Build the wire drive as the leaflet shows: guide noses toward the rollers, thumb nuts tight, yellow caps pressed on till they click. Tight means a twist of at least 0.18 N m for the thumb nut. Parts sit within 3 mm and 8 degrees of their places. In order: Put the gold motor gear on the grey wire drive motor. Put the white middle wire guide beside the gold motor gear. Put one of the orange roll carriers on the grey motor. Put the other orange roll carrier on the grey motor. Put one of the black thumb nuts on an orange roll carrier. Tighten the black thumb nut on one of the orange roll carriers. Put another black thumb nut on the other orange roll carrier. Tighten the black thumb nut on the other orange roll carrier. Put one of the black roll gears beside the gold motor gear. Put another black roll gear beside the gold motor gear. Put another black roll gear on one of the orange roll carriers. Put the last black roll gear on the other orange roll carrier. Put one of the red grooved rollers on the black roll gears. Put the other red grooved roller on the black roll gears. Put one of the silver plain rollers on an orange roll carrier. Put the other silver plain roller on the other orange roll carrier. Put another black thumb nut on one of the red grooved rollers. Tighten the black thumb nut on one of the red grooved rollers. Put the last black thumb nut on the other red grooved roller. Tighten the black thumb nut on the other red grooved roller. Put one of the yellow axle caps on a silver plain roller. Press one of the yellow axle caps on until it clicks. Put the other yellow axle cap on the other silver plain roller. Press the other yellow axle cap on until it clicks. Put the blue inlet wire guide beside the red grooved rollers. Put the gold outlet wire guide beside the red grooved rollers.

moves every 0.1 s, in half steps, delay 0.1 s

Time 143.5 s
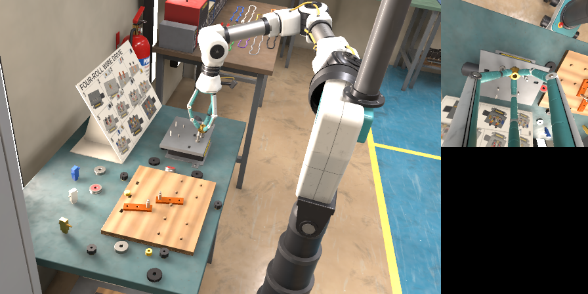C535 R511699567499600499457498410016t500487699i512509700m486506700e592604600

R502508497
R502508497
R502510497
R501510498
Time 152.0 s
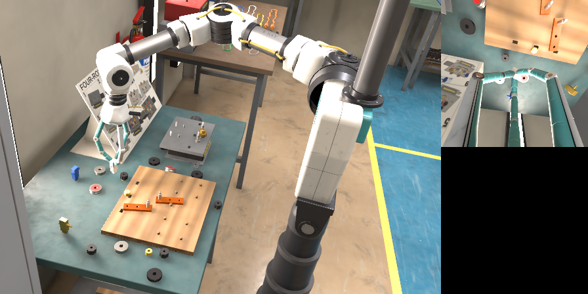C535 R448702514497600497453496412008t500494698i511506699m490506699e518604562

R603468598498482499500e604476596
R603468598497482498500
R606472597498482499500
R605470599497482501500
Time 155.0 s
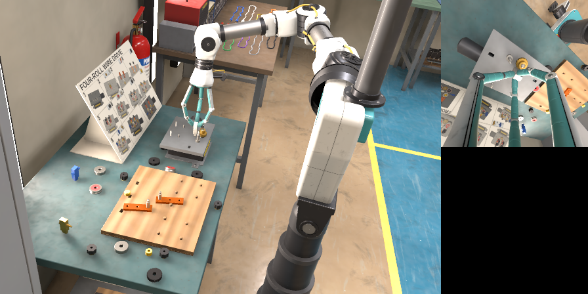C535 R505698570498599487489487401007t500495698i510507698m490507699e590607600

hold
R502498497
hold
hold
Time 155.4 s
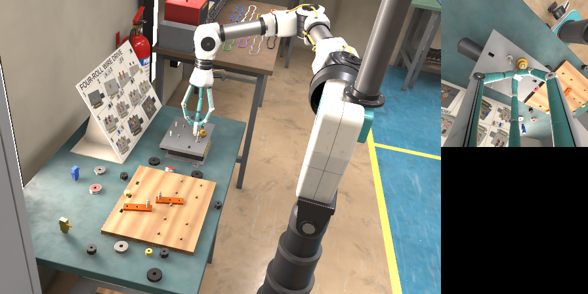C535 R505698570498599487489487401008t500494699i510507698m490507699e590607600

R502498497
R502496497t500506498i484494494
R502492497
R502490497
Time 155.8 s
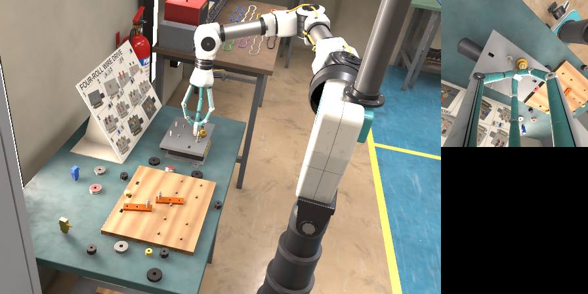C535 R505698570498599487489487401008t500494699i510507699m490507699e590607600

R502486497
hold
hold
hold
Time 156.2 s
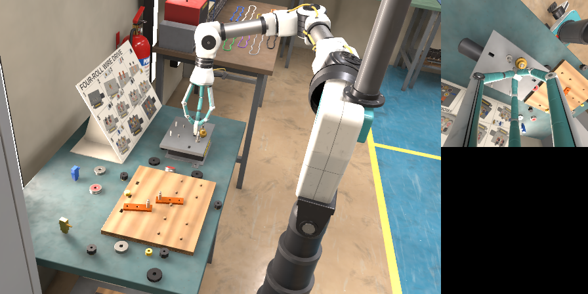C535 R505697570498599487489487401008t500494699i510507699m490507699e591607600

hold
R500498496502502497500
R499498494505508489500
R497500493504510486500
R496504495
R500508496
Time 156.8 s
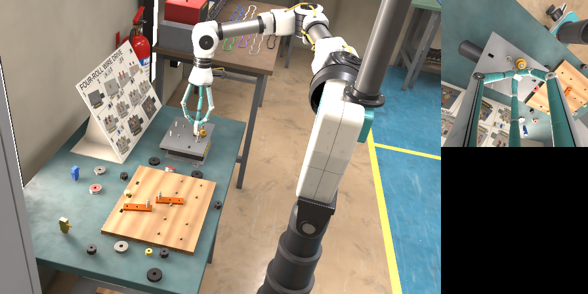C535 R505697570502599489486489402008t500494699i510507699m490507699e587606600

R504508498
R504510498
R501510498
R501512498
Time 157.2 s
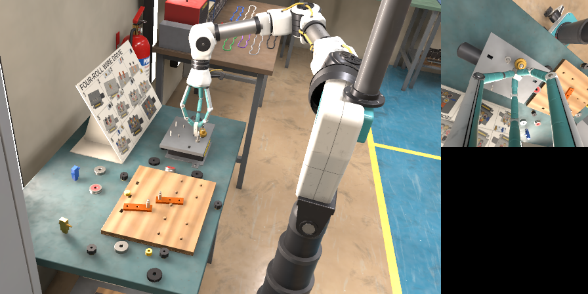C535 R505698570504599489484490402008t500494699i510507698m490507699e586606600

R502516497
R502498497
hold
hold
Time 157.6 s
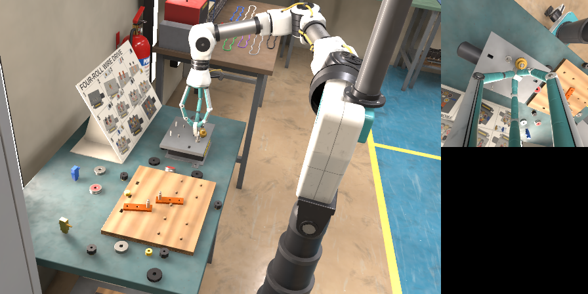C535 R505698570504599489484490402008t500494698i510507698m490507699e585606600

Rt500505499i483495494m518494493
hold
hold
R502496497
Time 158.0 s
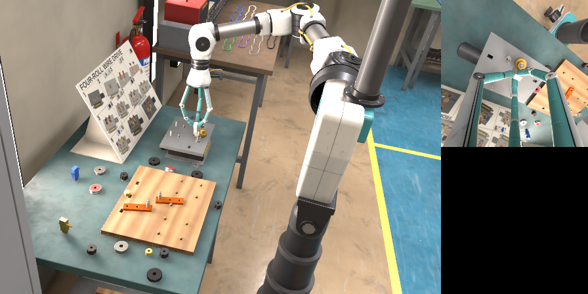C535 R505698570504599489484490402008t500494699i510507698m490507699e586606600

R502492497
R502490497
R502486497
Rt500505498
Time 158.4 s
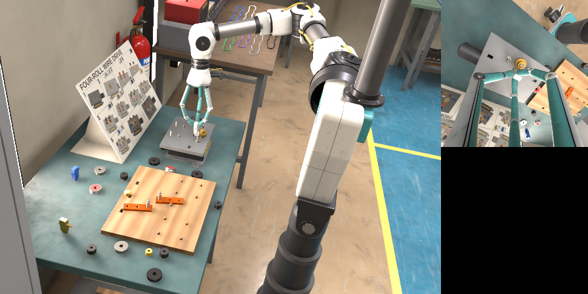C535 R505698570504599489484490402008t500494699i510507698m490507699e586606600

hold
hold
hold
R501496498502500501500
R502498497505504508500
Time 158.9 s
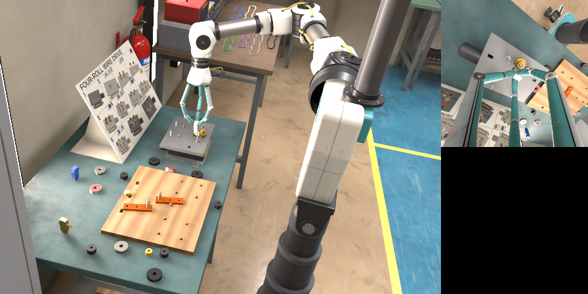C535 R505697570504599489484490402008t500494699i510507698m490507699e586606600

R505498496507508514500
R505502496507508514500
R505504496
R501508498
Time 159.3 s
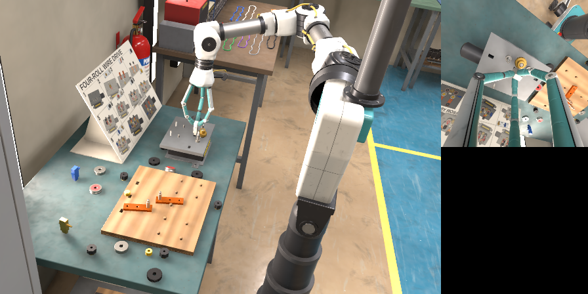C535 R505697570497600493481492402008t500494699i510507698m490507699e590606600

R500510496
R502512497
R502510497
R501510498
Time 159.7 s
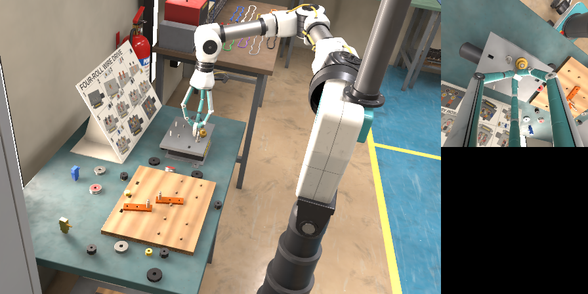C535 R505699570497600493481493402008t500494699i510507699m490507699e590607600

R501510498
hold
R502502497m519495493
Rm518495493
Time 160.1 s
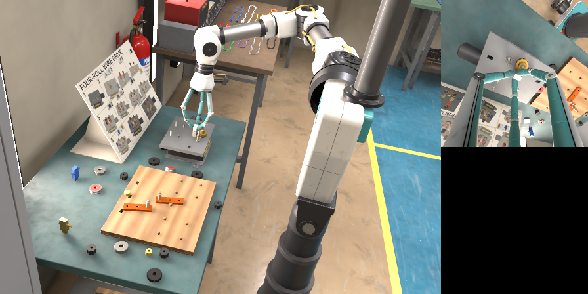C535 R505701570497600493481492402008t500494699i510507699m490507699e590607600

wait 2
Rt500502499i491497497m509498497
Rt500501500i500500501m500500501
Rt500499500i501501500m499500500
Rt500498500i501501500m499501500
Rt500498500i502501500m499501500
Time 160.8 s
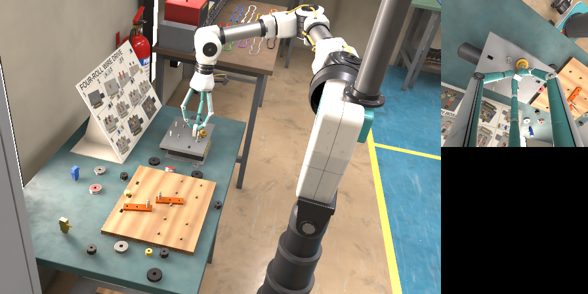C535 R505701570497600493481492402011t500492699i511507698m488507699e590607600

Rt500497500i503502500m499502500
Rt500497500i504503500m498502499
Ri505503501
Ri505503501
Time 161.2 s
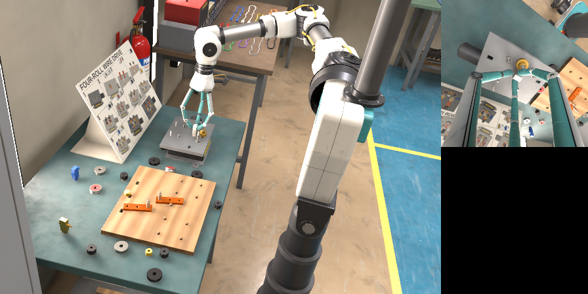C535 R505701570497600493481493402016t500489699i512508698m486509699e590607600

Ri506503502m501499501
Rm502499501
Ri507503502m502499500
R502488497
R503468495i508503502
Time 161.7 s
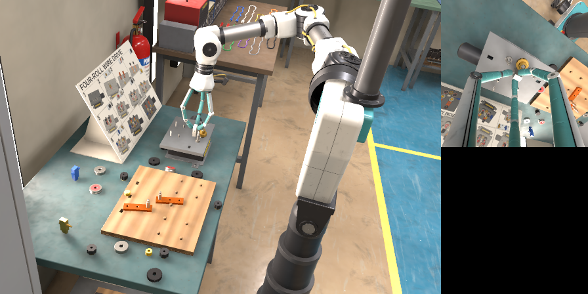C535 R505701570497600493481493402016t500488699i513509698m487508699e590607600

R495458475501498498500i507503502
R481458440503494499500t500497500i501500501
R469472401503490499500t500496500i496498500m499500500e433478493
R459486376503488499500i494497500m499500501
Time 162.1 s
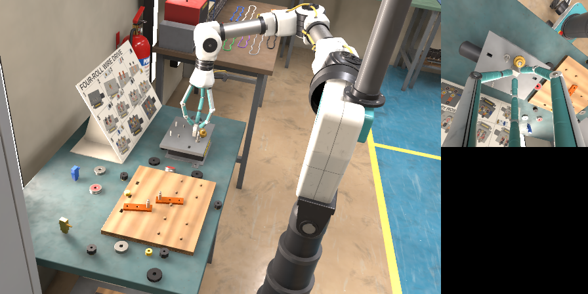C535 R504696567497600493482493402021t500488699i520511700m487508699e588606600

R457496365503486499500m499500501
R457502360503484499500
R455508359503484499500t500499501
R455512359503484499500e371486452
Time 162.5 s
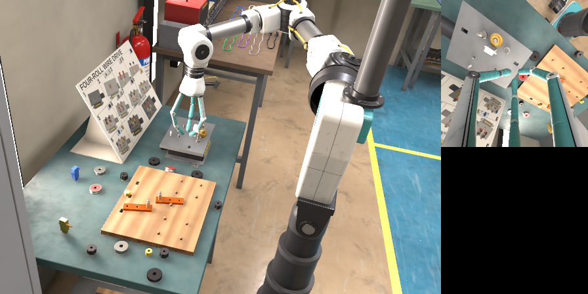C535 R496695544498600496490495401019t500484699i514508700m486508700e565602595

R455516359503486499500
R457518360503486499500
R457520360503486499500
R456522362502484501500
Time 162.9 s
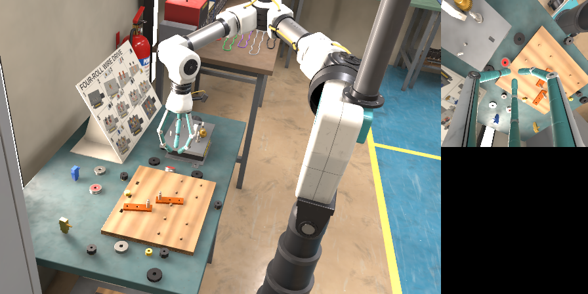C535 R489697524499600497498497400020t500483700i514508700m486508700e548600588

R456526362502484501500
R458528363503484499500e389516402
R461532370503486499500e401516403
R465532382503486499500
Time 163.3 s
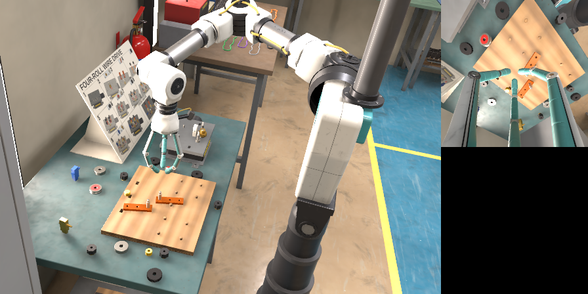C535 R482702502500600499506499400020t500483700i514508700m486508700e528602573

R471536405502490501500
R478534431
R488526456501496503500
R496516476
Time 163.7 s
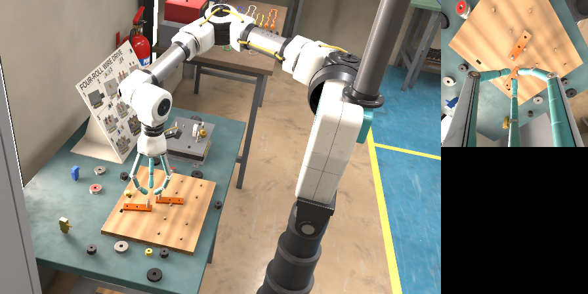C535 R476708485501600501513501401020t500483700i514508700m486508700e515605559

hold
hold
hold
R501508498
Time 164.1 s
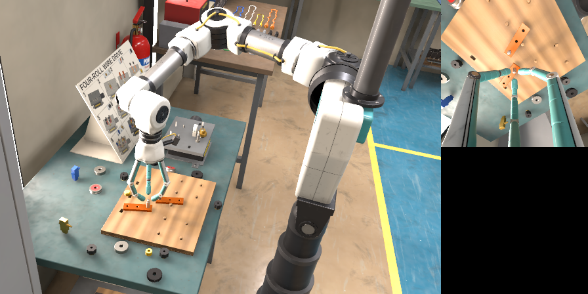C535 R475710483500600501514501401020t500483700i514508700m486508700e514607557

R501518498498498499500
R501528498
R502532497
R502528497
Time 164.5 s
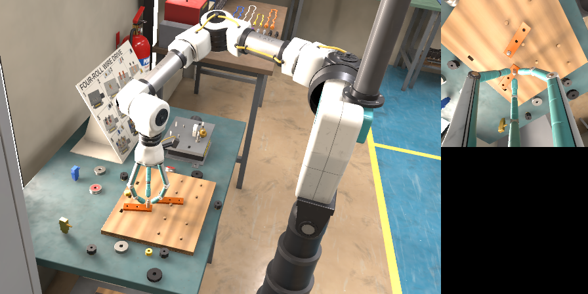C535 R475713483500600500515500401020t500483700i514508700m486508700e514608557

R502522497
hold
R501506498
hold
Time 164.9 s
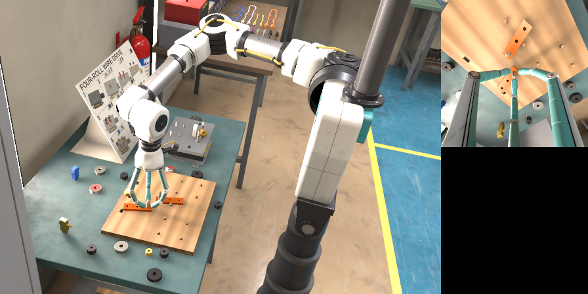C535 R475717483501600500515500401020t500483700i514508700m486508700e513611556

hold
hold
Rt500504500i497498500m503498500
Rt500506500i495497500m505497500
Rt500506500i495497500
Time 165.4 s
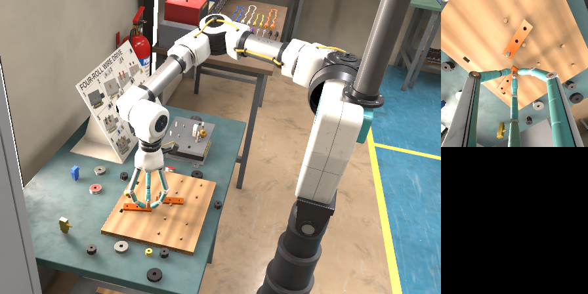C535 R475717483500600500515500401013t500487700i511507700m489506700e513611556

Rt500506500i495497500m505497500
Rt500507500i495497500m505497500
Rt500503499i497498499m502499499
Rt500508496i490494495m509494495
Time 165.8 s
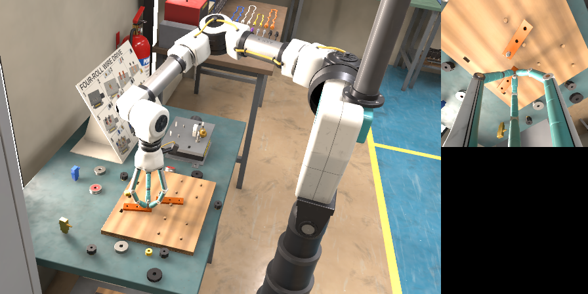C535 R475717483500600500515500401007t500491701i509506701m492505701e513611556

Rt500514493i482489491m517490491
Rt500518492i478487489m521487489
Rt500517493i479487490m521488490
Rt500516494
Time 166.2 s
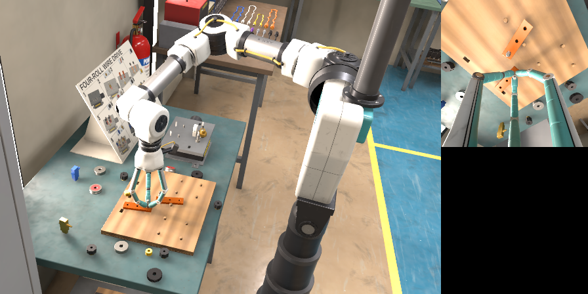C535 R475717483500600500515500401004t500493699i507505699m492505699e513611556

hold
hold
R502478501
R503458507
R508432524500502500500
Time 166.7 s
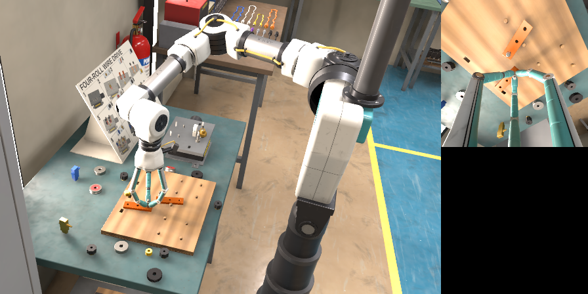C535 R475715483500600500515500401004t500493699i507505699m492505699e514610557

R517418544
R523412572499504497500
R528418592499504497500
R532428609498506496500e586462589
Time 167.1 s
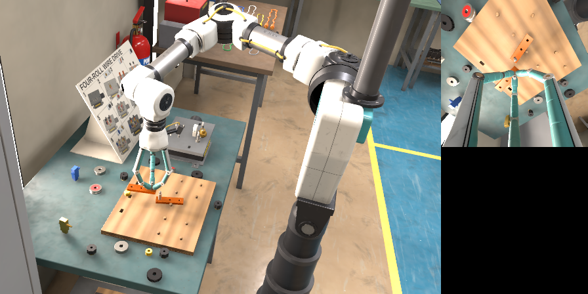C535 R478703491501600499513499401004t500493699i507505699m492505699e518604563

R534438617498506496500
R538448622
R538456625500504496500
R537464627500506496500
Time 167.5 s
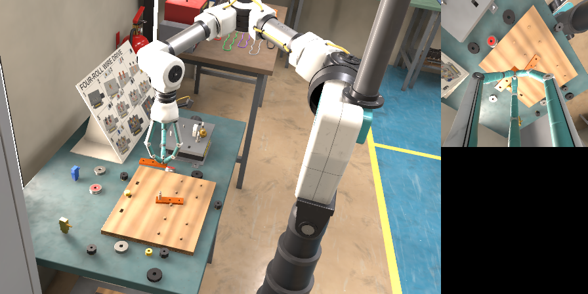C535 R483693511502600498510498401004t500493699i507505699m492505699e533599578

R539470628500506496500
R538476629499506497500e610498559
R539482630499506497500
R541492629t500515494i480486489m522489490
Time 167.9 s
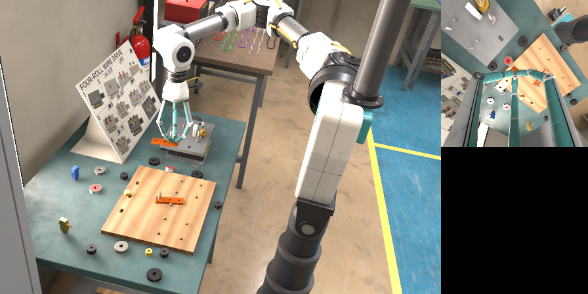C535 R489689532504600497507497400004t500493699i507505699m492505699e551598589

R539502628500504496500
R533514614500504496500
R530524598
R520534568501504498500
